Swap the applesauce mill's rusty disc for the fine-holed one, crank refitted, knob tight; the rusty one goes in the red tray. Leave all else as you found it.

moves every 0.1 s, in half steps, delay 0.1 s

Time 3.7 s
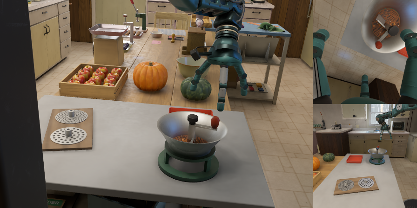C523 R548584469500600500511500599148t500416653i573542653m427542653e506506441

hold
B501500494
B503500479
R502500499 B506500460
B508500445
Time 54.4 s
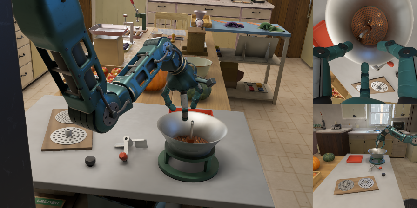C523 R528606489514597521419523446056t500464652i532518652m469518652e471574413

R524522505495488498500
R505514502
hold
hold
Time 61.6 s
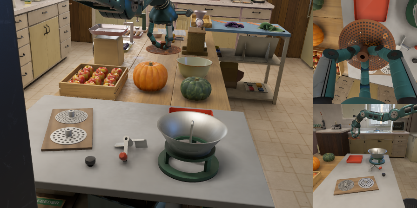C523 R512570554507597522447522418018t500480652i513508651m485508651e480524466

Ri483489489m517488489 B528499461
R495490491i483489489m517488489 B514500483
R485484485i483489489m517488489
R480482484i483489489m517488489
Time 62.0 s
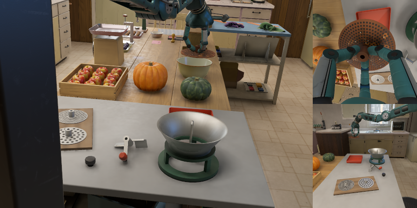C523 R541573560508598519437520425018t500480652i513508651m485508651e496524473

Ri483489489m517488489
Ri483489489m517488489
Ri483489489m517488489
Ri483489489m517488489
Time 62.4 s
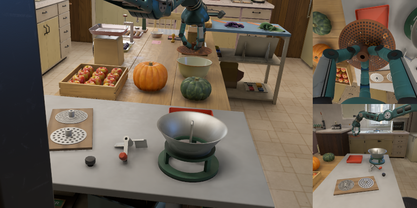C523 R537570557509597521438522425018t500480652i513508651m485508651e496524473

Ri483489489m517488489
Ri483489489m517488489
Ri483489489m516488489
Ri483489489m516488489
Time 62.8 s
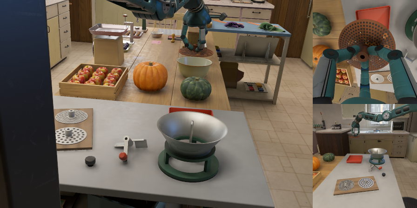C523 R538572558509598520438521425018t500480652i513508651m485508651e496524473

R503502501i483489489m516488489
R504510503i483489489m516488489e500508500
R502516499t500516492i483489489m516488489e500518500
R498524497i483489489m516488489e500528500
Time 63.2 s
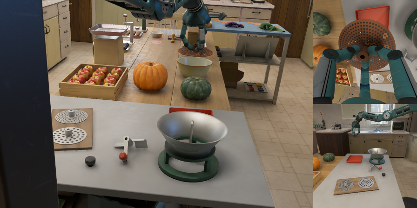C523 R538573558509598520438521425018t500480652i513508651m485508651e496524473

R496530497i483488489m516488489e500534500
R497540499i483488489m516488489e500540500
R500548500i483488489m516488489e500544500
R503546501i483488489m516488489e500542500
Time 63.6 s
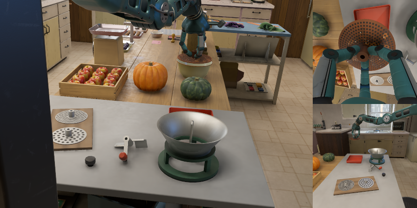C523 R538579558509598520438521425018t500480652i513508651m485508651e496531473

R502544499i484488489m516488489e500542500
R499538498i484488489m516488489e500542500
R498536497i484488489m516488489e500540500
R499534498i484488489m516487489e500538500
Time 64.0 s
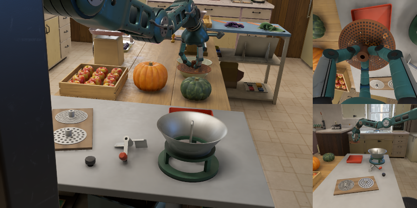C523 R538589558509598520438521425018t500480652i513508651m485508651e496540473

R500534500i484488489m516487489e500538500
R500540500i484488489m516487489e500540500
R500538500i484488489m516487489e500540500
R499538498i484488489m516487489e500542500
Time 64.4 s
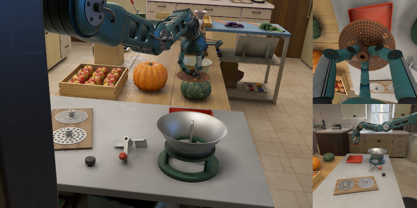C523 R538597558509598520438521425018t500480652i513508651m485508651e496548473

R499536498i484488489m516487489e500542500
R499538498i484488489m516487490e500540500
R500538500i484488489m516487490e500538500
R500536500i484488489m516487489e500540500
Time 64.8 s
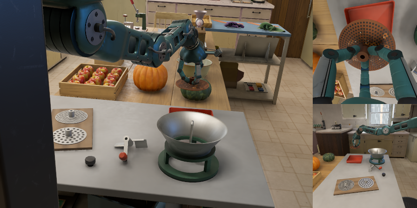C523 R538607558509598520438521425018t500480652i513508651m485508651e496558473

R500536500i484488489m516487489e500542500
R499538498i484488489m516487489e500544500
R499538498i484488489m516487489e500542500
R499536498i484488489m516487489e500540500
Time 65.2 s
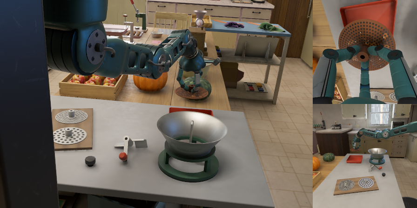C523 R538615558509598520438521425018t500480652i513508651m485508651e496567472

R500534500i484488489m516487489e500538500
R500538500i484488489m516487489e500540500
R500540500i484488489m516487489e500542500
R499540498i484488489m516487489e500544500
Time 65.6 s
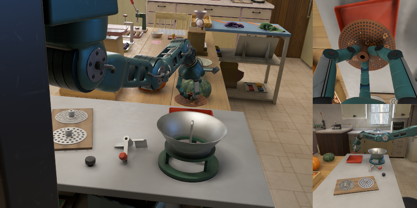C523 R538622558509598520438521425018t500480652i513508651m485508651e496573473

R499538498i484488489m516487489e500542500
R499536498i484488489m516487489e500540500
R500536500i484488489m516487489e500538500
R500536500i484488489m516487489e501540502
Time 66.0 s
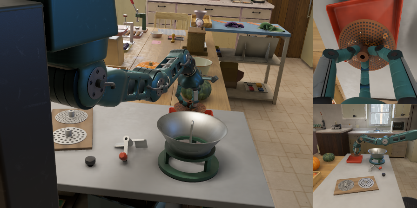C523 R538631558509598520438521425018t500480652i513508651m485508651e496582472

R500532500i484488489m516487489e501542502
R500524500i484488489m516487489e500538500
R500512500i484488489m516487489e500524500
R499504498i484488489m516487489
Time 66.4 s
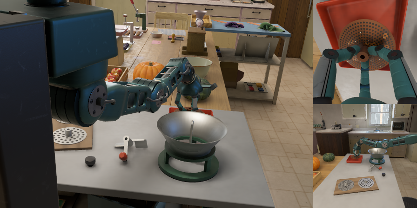C523 R538638558509598520438521425018t500480652i513508651m485508651e496590473

R499498498i484488489m516487489
Ri484488489m516487489
Ri484488489m516487489
Ri484488489m516487489
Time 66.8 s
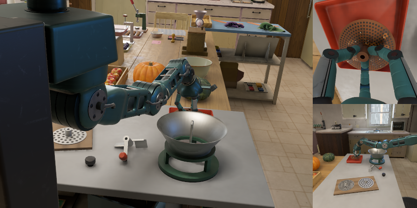C523 R538639558509598520438521425018t500480652i513508651m485508651e496591473

R500500500i484488489m516487489
R499514498i484488489m516487489
R499530498i484488489m516486489
R499544498i484488489m516486489
R499546498498500501500i484488489m516486489
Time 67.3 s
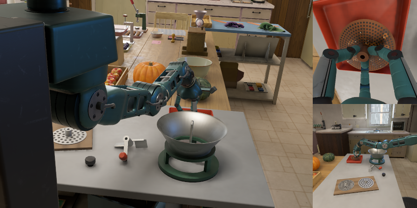C523 R538643558509598520438521425018t500480652i513508651m485508651e496592472

R499538498i484487489m516486489
R500526500i484487489m515486489
R498510501i484487489m515486489
Ri484487489m515486489
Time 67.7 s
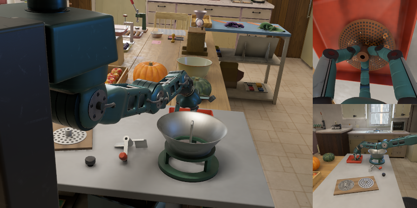C523 R538651558508598519438520424018t500480652i513508651m485508651e496589473

R499500498i484487489m515486489
Ri484487489m515486490
Ri484487489m515486490
R500502500t500513494i487490492m512489492
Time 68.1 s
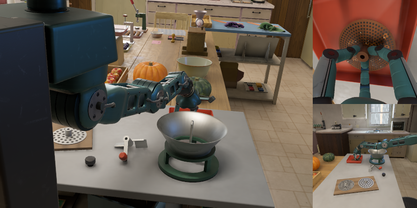C523 R538651558508598519438520424018t500480652i513508651m485508651e496590473

R500500500t500505498i495496497m505496497
Rt500499500i501500500m499500500
Rt500499500
R500498500t500499500i501501500m499501500
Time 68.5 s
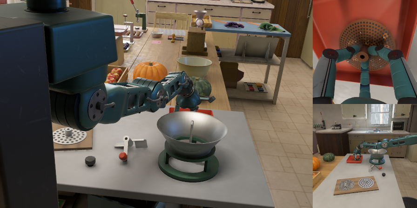C523 R538651558508598519438520424021t500479652i515508652m484509652e496589473

R500486500t500498500i502501500m498501500
R500472500t500495500i505503500m495503500
R496452500t500489500i511507500m490506500
R487440501500498500500i512507500m490506500
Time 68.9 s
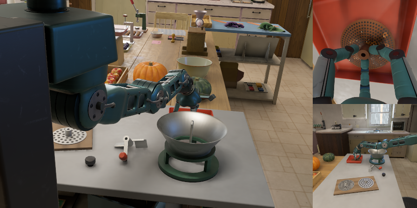C523 R538648558508598519438520424026t500476652i517510652m482511652e496590473

R454442500500494500500
R418454500498490501500m496502501
R387466503496484500500
R372470505496482500500
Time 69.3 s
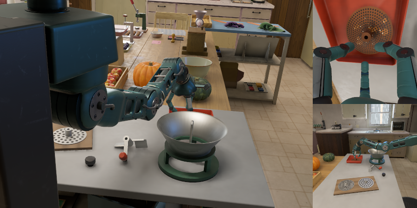C523 R529637558507598520441520422049t500467652i528516652m472516652e491596472

R367480503496478500500
R366484502496476500500
R365486504496474500500
R365490504496474500500
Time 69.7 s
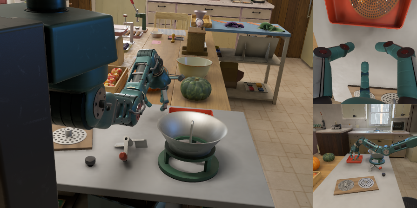C523 R499632559505598518455518413050t500466652i529517652m471517653e476603474

R367492503497474499500
R364494503498474501500
R367496503497472502500
R367498503497472502500
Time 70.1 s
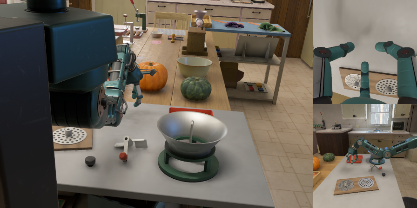C523 R475630560502599517470517406050t500466652i529517652m471517653e466604474

R365500504498474501500
R365504504498476501500
R364506503498476501500
R367510503498478501500
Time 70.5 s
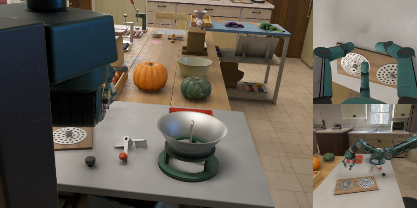C523 R444631562499599514490514402050t500466652i529517652m471517653e450599475

R375520501498482501500
R389526502501486502500
R426532502501490502500
R462532501
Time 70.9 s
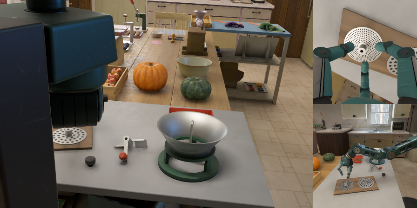C523 R421634563497599513501513401050t500466652i529517652m471517653e441594475

R489522501
hold
hold
hold
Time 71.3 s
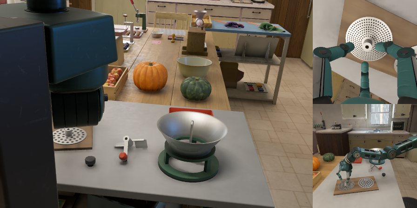C523 R416639563496599513503513401050t500466652i529517652m471517653e439592475

R502510499t500505500i497498501m505497500
R502522499
R503536498t500505500i496498500m505497500
R503540498t500505500i495497500m505497500
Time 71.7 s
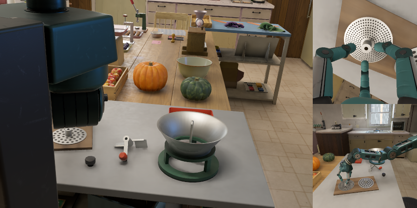C523 R416642563496599513503513401042t500471652i526515653m475514653e439593475

R503536498t500505500i495497500m505497500
R502526499t500505500i495497500m505497500
R501512502t500505500i495497500m505497500
Rt500505500i495497500m505497500
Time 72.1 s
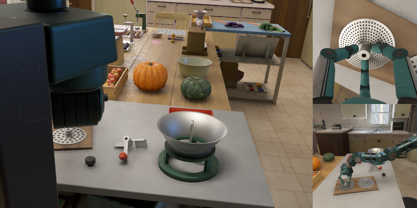C523 R417648562496599513503514401029t500477652i521512653m481511653e439595474

R500500500t500505500i495497500m505497500
Rt500501500i495497500m505497500
Rt500499500i495497500m501499500
Rt500507497i492496496m508495495
Rt500514494i486492491m516491490
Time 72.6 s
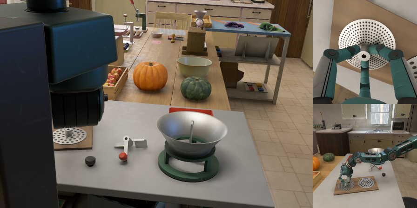C523 R417648562496599514503514401021t500479653i516509654m484509654e439595474

R500500500i486492491
hold
Rm515491491
Ri486492492m516490491
Rm516490491
Rt500513494i485491491m516490490
